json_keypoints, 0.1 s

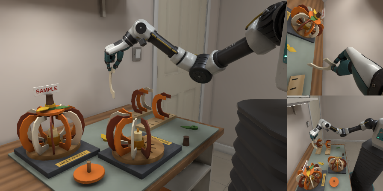R 557 -517 280, 21 -29 -93, 93 35 11, 0, tips 15 39 124, 16 55 126, 6 44 66, -10 41 59, -21 41 53. Base. Camera 413 511 422, 0 -97 -25, -100 0 1
{"arm": {"points": [530.8, -482.7, 391.8, 547.2, -520.9, 278.8, 565.8, -513.9, 280.9], "thumb": [14.9, 39.0, 124.5], "index": [16.2, 54.6, 125.6], "middle": [6.2, 43.8, 65.6], "ring": [-10.2, 41.3, 58.7], "little": [-21.4, 41.0, 53.1]}, "base": [0.0, 0.0, 0.000]}

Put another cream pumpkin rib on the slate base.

{"arm": {"points": [540.6, -449.1, 413.9, 551.5, -489.1, 300.9, 570.9, -484.8, 303.0], "thumb": [15.9, 46.3, 122.4], "index": [17.1, 47.0, 122.9], "middle": [6.1, 43.7, 65.3], "ring": [-10.5, 41.5, 58.7], "little": [-20.9, 41.0, 52.9]}, "base": [0.0, -0.1, 0.000]}
